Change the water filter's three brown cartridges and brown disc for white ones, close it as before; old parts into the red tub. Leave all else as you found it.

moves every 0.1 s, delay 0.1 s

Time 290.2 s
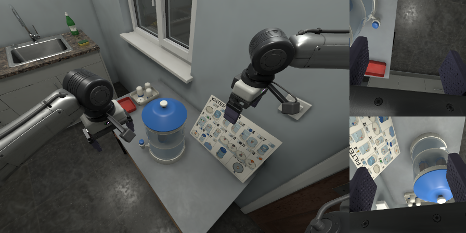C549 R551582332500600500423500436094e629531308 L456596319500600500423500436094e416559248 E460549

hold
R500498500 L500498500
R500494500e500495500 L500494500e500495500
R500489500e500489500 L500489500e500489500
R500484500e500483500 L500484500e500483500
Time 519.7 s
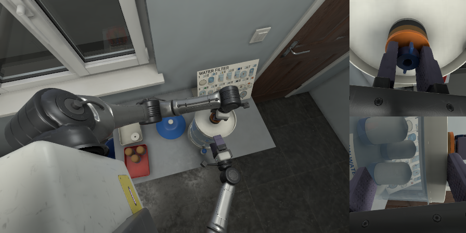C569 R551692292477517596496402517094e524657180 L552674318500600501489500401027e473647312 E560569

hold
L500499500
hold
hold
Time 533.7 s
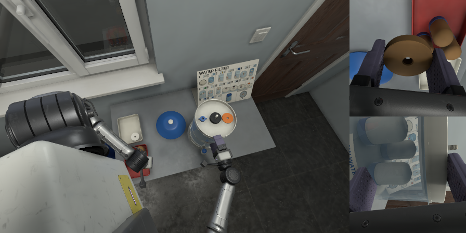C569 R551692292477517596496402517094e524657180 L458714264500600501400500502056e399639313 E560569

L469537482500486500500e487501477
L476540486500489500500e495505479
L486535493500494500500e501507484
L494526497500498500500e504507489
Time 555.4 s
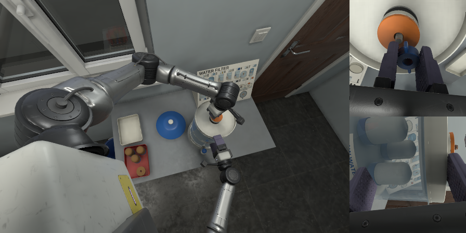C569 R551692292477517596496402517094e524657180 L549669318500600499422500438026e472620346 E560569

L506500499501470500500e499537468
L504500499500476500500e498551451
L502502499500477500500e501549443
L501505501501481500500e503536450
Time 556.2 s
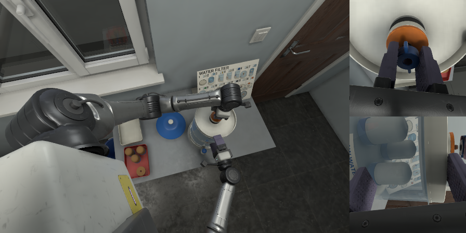C569 R551692292477517596496402517094e524657180 L552671318500600500484500401026e473645316 E560569

hold
L500503499
L500506499
L500508499
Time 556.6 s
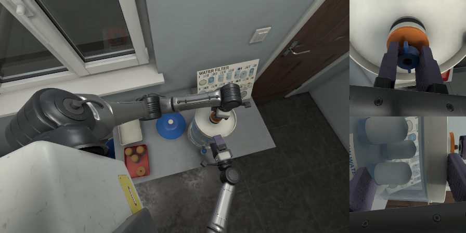C569 R551692292477517596496402517094e524657180 L552672318501600500484500401026e473645316 E560569

L500507499
L499506499
hold
hold
L499506499500508500500
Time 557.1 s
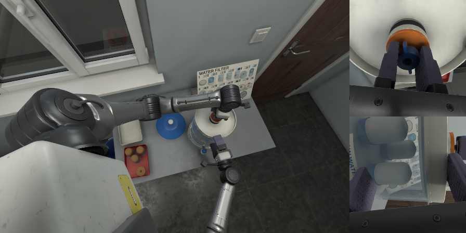C569 R551692292477517596496402517094e524657180 L553673318500600500484500401025e473646316 E560569

L499506499500515500500
L499506499500512500500
hold
hold
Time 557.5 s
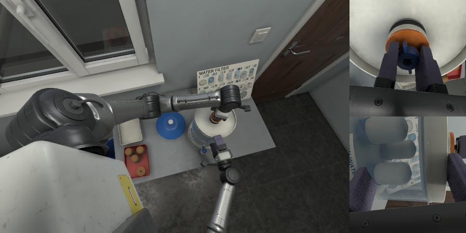C569 R551692292477517596496402517094e524657180 L552673318500600500470500405025e472645318 E560569

L499506499500508500500
L499506499500515500500
L500503499500512500500
L500502499
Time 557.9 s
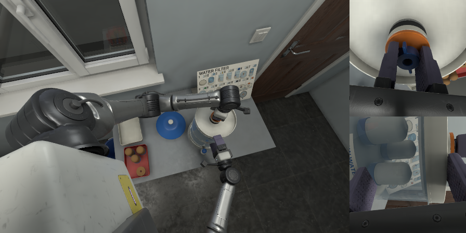C569 R551692292477517596496402517094e524657180 L552674318501600500458500409025e472644319 E560569

hold
hold
L500502499500525500500
L500502499500550500500e499484524
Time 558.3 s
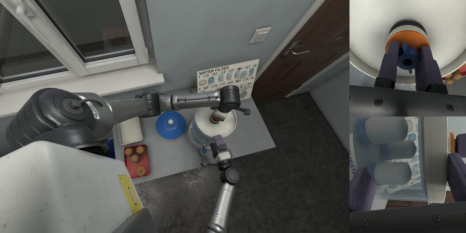C569 R551692292477517596496402517094e524657180 L552674318501600500453500412025e472644319 E560569

L500502499500560500500
L499502499500560500500
L499502499501560500500
L499501499500560500500
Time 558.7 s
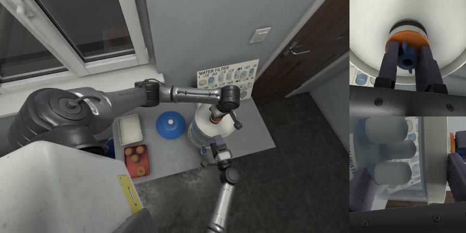C569 R551692292477517596496402517094e524657180 L552674318500600500402500478025e472637329 E560569

L499501499500560500500e503481519
L499501499501560500500
L499501499500559500500
L499501499500560500500
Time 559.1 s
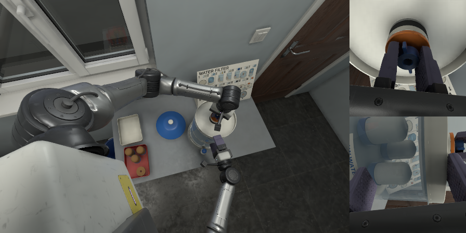C569 R551692292477517596496402517094e524657180 L552674318500600500422500563025e473630337 E560569

L499501499500560500500
L499501499500559500500
L499501499500559500500
L499501499500560500500e504484511
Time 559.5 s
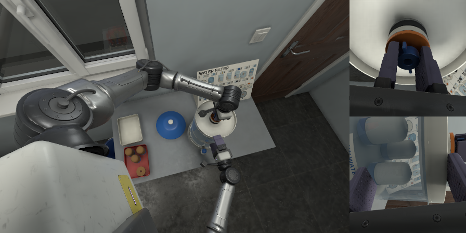C569 R551692292477517596496402517094e524657180 L553674318500600500499500600025e475623342 E560569

L499501499500560500500
L499500499500560500500
L499500499500560500500
L499500500500559500500
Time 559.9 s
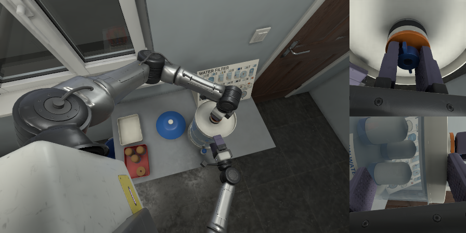C569 R551692292477517596496402517094e524657180 L552674318500600500577500564025e477617346 E560569

L499500500500559500500
L499500500500559500500
L499500500500560500500
L500500500500560500500e506485506
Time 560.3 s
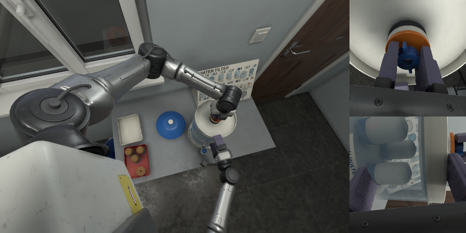C569 R551692292477518596496402517094e524657180 L552674318500600500598500481025e478612348 E560569

L500500500500560500500
L500500500500559500500
L500500499500559500500
L500500499500559500500
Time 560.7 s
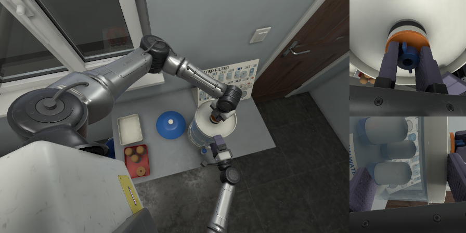C569 R551692292477517596496402517094e524657180 L552674318500600500548500412025e481606350 E560569

L500500499500560500500
L500500499500556500500
L500500499500535500500
L500500499500513500500
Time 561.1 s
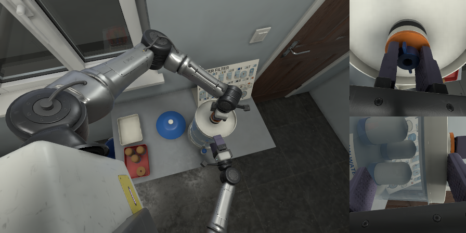C569 R551692292477517596496402517094e524657180 L552674318500600500468500405025e482602351 E560569

hold
hold
L500500499500500500529
hold
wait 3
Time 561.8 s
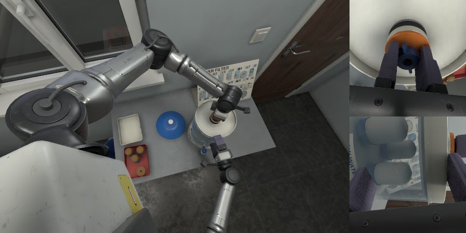C569 R551692292477517596496402517094e524657180 L552674318500600500464500407026e483601352 E560569

L499500500
hold
hold
L500500500500496500500
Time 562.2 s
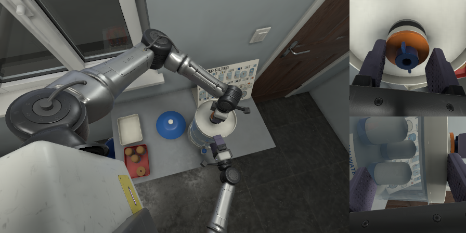C569 R551692292477517596496402517094e524657180 L552674318500600500464500407054e483601352 E560569

L500500500500475500500
L499501500500452500500
L499501500500442500500e496508498
L499501499500440500500
